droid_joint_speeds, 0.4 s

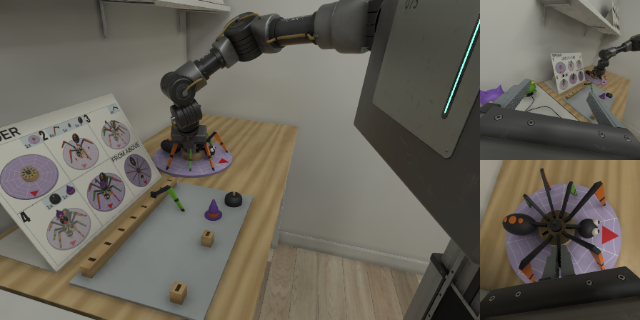R joints 83 42 -121 76 -72 -28 33, 538 -546 65, 8 -57 -82, -99 -14 0, 6. L joints 17 50 0 107 -54 18 -129, 545 293 306, 51 -85 -15, -86 -51 -4, 110. Torso joints 833. Base. Camera 316 362 485, 5 -90 -44, -100 -8 5

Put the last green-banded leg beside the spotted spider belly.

[0.07, 0.03, 0.02, 0.09, -0.09, 0.00, 0.04, 0.81, -0.01, 0.00, 0.01, 0.00, 0.00, 0.00, 0.00, 0.00, 0.000, 0.000, 0.000, 0.000]
